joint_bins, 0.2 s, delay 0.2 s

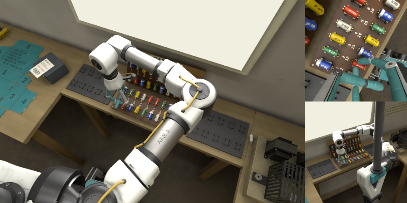R joints 100 32 -94 101 -88 96 80, 485 -80 26, -7 -14 -99, -98 20 4, 38, tips 0 53 154, 11 4 199, -10 5 199. Torso joints 247. Base. Camera 95 -335 873, 45 13 -88, 24 -97 -2

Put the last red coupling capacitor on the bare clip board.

128 128 128 128 128 128 128 82 128 128 128 130 129 128 126 129 128 128 128 128 128
